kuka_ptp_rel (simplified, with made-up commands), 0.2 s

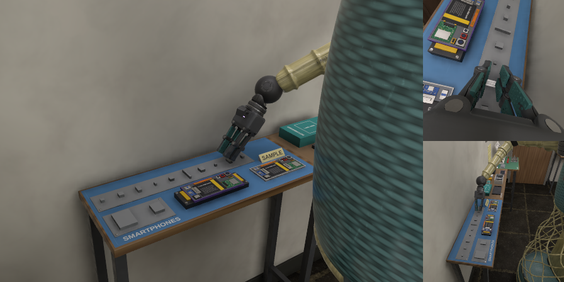R joints 77 73 68 108 112 30 -60, 621 -341 44, 21 58 -79, 95 -32 1, 21. Torso joints 815. Camera -2 550 636, 55 -70 -46, -78 -62 2

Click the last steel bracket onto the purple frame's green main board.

PTP_REL {A1 0.80, A2 0.44, A3 0.00, A4 0.63, A5 -0.40, A6 0.61, A7 0.78}
GRIP(16.3)
